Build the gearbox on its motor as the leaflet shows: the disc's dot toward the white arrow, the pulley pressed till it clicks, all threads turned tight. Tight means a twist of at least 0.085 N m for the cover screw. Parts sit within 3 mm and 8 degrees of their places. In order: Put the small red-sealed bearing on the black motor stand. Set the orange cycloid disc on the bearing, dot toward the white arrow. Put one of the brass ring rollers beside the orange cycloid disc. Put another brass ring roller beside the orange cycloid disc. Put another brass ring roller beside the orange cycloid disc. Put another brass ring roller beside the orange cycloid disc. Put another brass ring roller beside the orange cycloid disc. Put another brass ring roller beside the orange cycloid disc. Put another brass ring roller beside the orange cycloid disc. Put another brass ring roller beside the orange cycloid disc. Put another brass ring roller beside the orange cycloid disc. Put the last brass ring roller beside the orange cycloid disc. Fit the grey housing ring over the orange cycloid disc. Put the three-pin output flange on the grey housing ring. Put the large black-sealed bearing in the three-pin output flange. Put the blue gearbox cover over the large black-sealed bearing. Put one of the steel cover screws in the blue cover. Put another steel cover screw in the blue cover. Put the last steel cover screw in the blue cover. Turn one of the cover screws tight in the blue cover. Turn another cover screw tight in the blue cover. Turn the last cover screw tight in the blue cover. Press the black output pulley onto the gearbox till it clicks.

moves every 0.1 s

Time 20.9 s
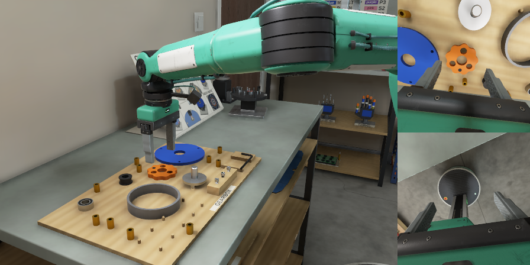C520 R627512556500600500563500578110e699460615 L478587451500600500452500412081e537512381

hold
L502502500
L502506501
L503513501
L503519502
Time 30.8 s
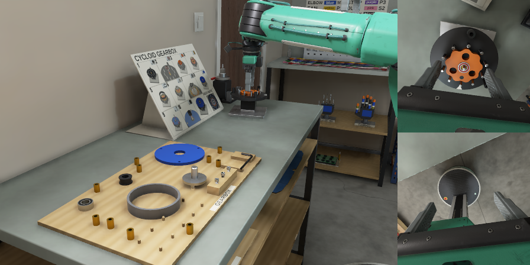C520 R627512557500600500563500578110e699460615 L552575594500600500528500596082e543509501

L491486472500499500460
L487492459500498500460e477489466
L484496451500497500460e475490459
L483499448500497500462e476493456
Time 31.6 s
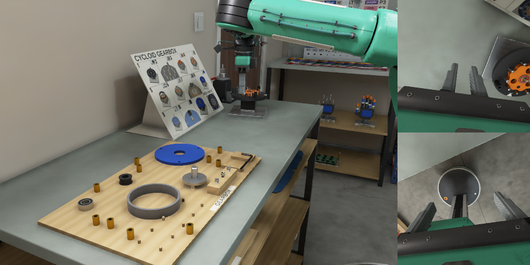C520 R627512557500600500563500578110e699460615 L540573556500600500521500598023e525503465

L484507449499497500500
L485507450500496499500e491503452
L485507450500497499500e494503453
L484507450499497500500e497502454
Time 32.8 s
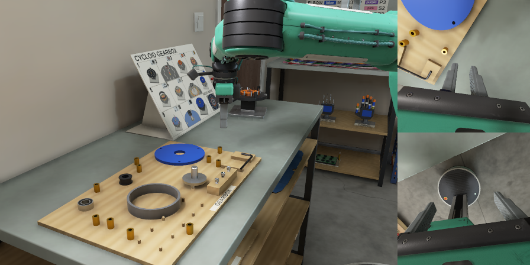C520 R627512556500600500563500578110e699459615 L520584495500600501508499600023e526509404

L493512474
L494515478
L496515485
L499512493
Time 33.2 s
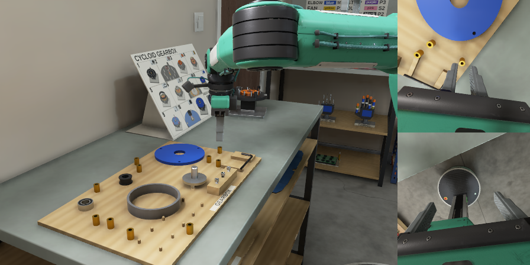C520 R627512556500600500563500578110e699460615 L517590486500600501508499600023e529513396

L500507499
hold
hold
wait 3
L502499501
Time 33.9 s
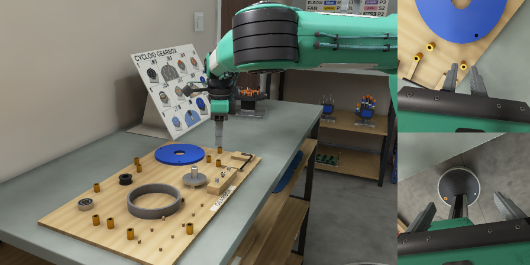C520 R627512556500600500563500578110e699460615 L516592486500600500508500600023e529514396

hold
L502499501
hold
hold
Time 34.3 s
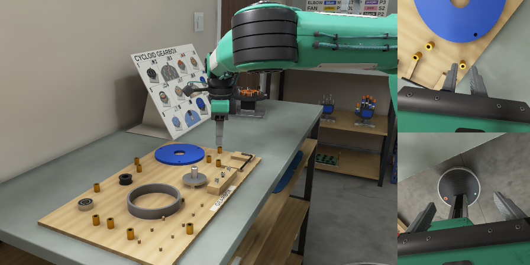C520 R627512556500600500563500578110e699460615 L517592486500600500508500600023e529514396

L501504499
L502508498
L502510499
L502509499
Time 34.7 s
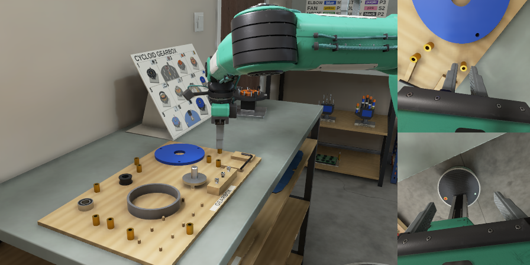C520 R627512556500600500563500578110e699460615 L517595486500600500508500600023e529515396

L501505500
L501501500
hold
L501499500500500500477
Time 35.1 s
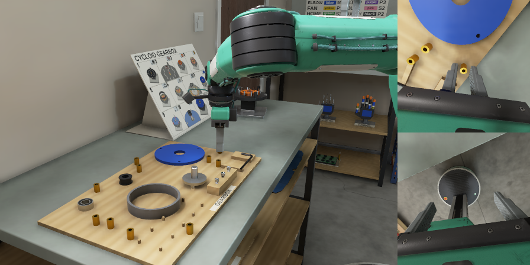C520 R627512556500600500563500578110e699460615 L517597486500600500508500600023e528515397

hold
hold
hold
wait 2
L501489500
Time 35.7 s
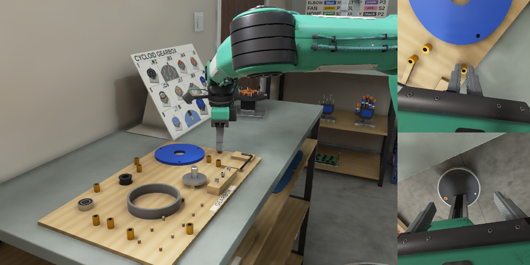C520 R627512556500600500563500578110e699460615 L517597486500600500508500600011e528515397

L501479500
L503476503
L505478508e498490507
L509480523
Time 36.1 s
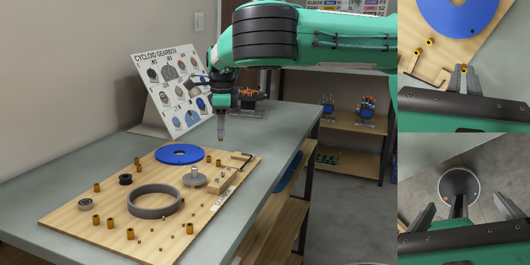C520 R627512556500600500563500578110e699460615 L518587488500600500508500600011e529512397

L514481538
L517484546
L518487548
L518489548e490489550
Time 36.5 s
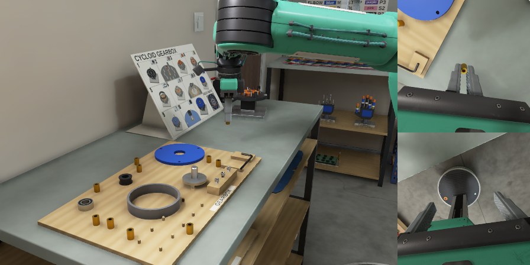C520 R627512556500600500563500578110e699460615 L525581508500600500508500600011e523508414

L518489548
L518489548
L518490548
L517490548
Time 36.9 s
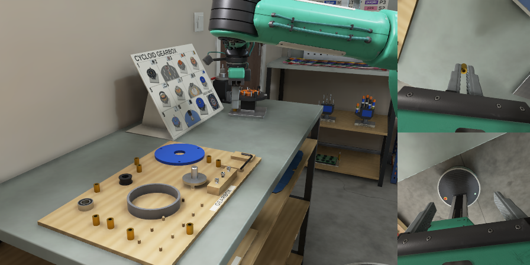C520 R627512556500600500563500578110e699460615 L532577529500600500508500600011e521505435

L518489548e503494550
L518489547e506493550
L518489548
L518490548
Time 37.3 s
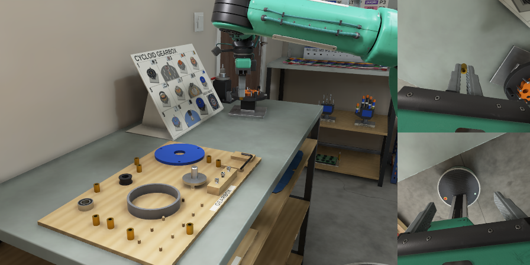C520 R627512556500600500563500578110e699459615 L540573550500600500508500600011e523502457

L517490547
L517491547
L517492547
L518493548501500501500e523500550
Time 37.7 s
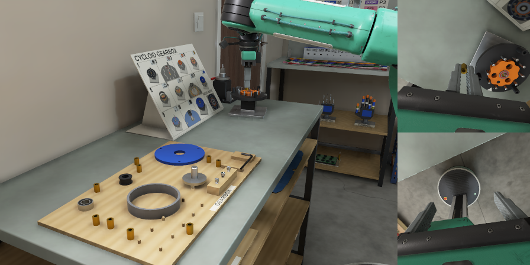C520 R627512556500600500563500578110e699459615 L547569572501600500508500600011e530502478

L518495548
L518496547
L516497546
L514499541
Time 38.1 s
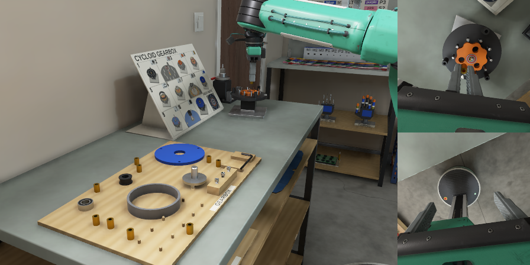C520 R627512557500600500563500578110e699460615 L555568592500600499508501600011e542504498

L512501534
L510505526
L507508519
L503508510
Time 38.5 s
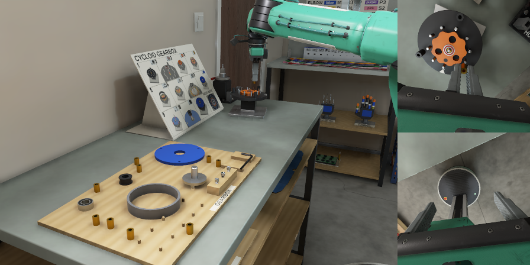C520 R627512557500600500563500578110e699460615 L559571604500600500508500600011e552508510

L501506502
L500503498
hold
hold
hold
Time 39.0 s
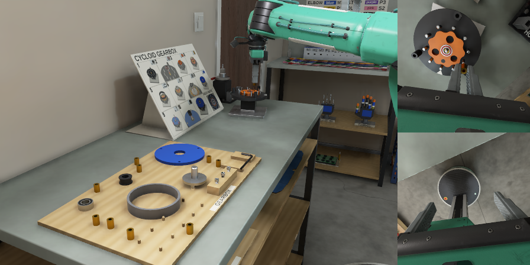C520 R627512557500600500563500578110e699460615 L559572604500600500508500600011e553509511

hold
hold
L499499497
hold
hold
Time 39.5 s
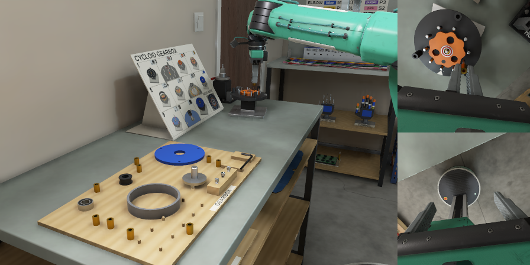C520 R627512557500600500563500578110e699460615 L559573604500600500508500600011e552509510

hold
hold
L500501498
L500504498
L500505499
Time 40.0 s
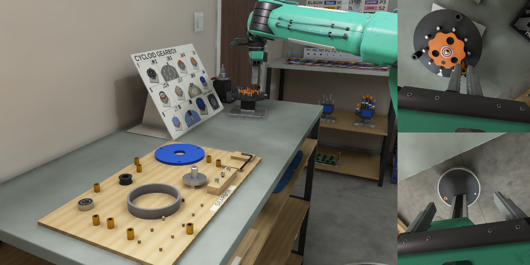C520 R627512557500600500563500578110e699460615 L559574603500600500508500600011e552509510

L500505499
L501504499
L501504498
L500504498
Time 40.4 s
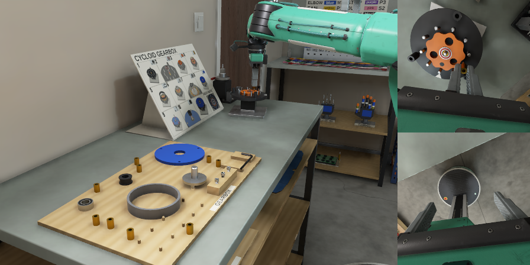C520 R627512557500600500563500578110e699460615 L559576604500600500508500600011e552511511

L500505498
L500505498
L501505498
L500504498
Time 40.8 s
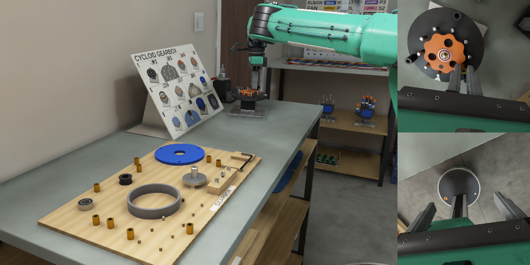C520 R627512557500600500563500578110e699460615 L559579604500600500508500600011e552512511

L500503499
L500502499
hold
hold
L500500498500500500510
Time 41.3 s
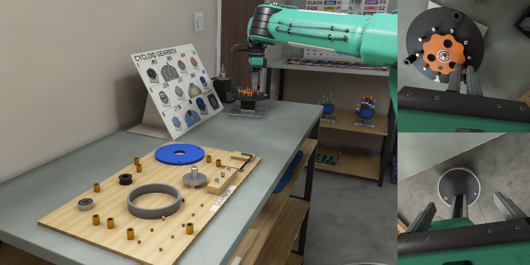C520 R627512557500600500563500578110e699460615 L559579604500600500508500600011e552513511

L500500498500500500507
hold
hold
L500494499
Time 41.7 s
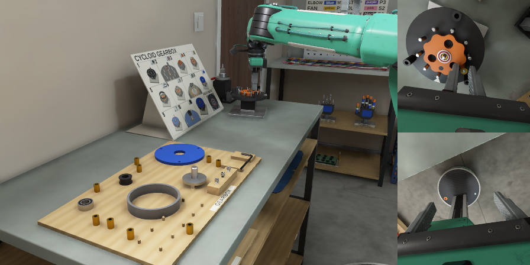C520 R627512557500600500563500578110e699460615 L559580604500600500508500600018e552513511

L501484499
L499480494
L496484484
L490489472500499500505
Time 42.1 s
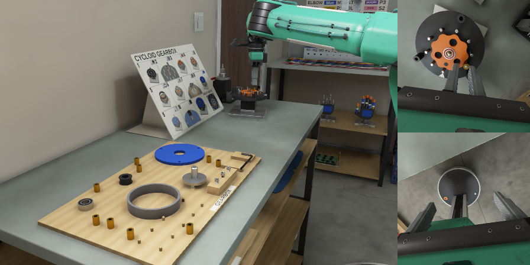C520 R627512557500600500563500578110e699460615 L558574601500600500508500600018e550509508

L485492459500497500500e471487465
L482496450500496500500e468488458
L481498446500497500500e469490455
L482501447499498499500
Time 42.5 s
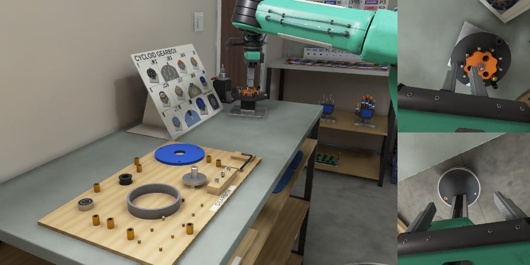C520 R627512556500600500563500578110e699460615 L550572582499600501503499600023e536503490

L482501447499498499500
L482503446499497499500
L481504446500496500500
L481505447500496500500
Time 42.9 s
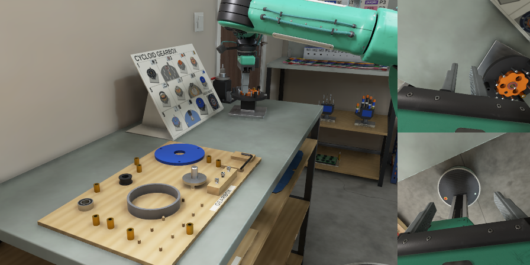C520 R627512557500600500563500578110e699460615 L542573559499600501499499600023e526502468

L482505448499496500500
L482506448499497500500e490502452
L482506447499497499500e493500450
L482506448500497499500
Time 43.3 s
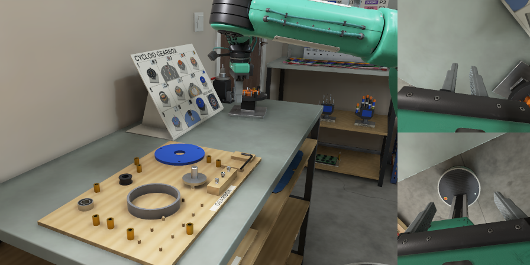C520 R627512556500600500563500578110e699460615 L534576537500600500494500600023e522502446

L482506448500497500500
L482505449499497500500
L482505448499496500500
L482506449499497500500
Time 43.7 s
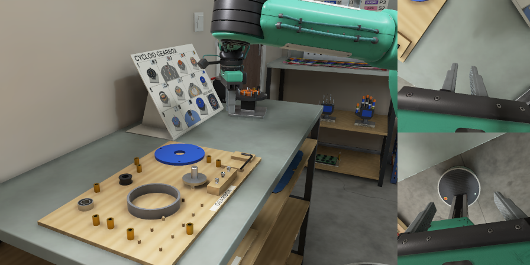C520 R627512556500600500563500578110e699460615 L526578514500600500489500599023e522505423

L482506449500497500500e509507453
L482506449500497500500e512506453
L483505449500497500500e514508456
L484506453499496500500e515508459
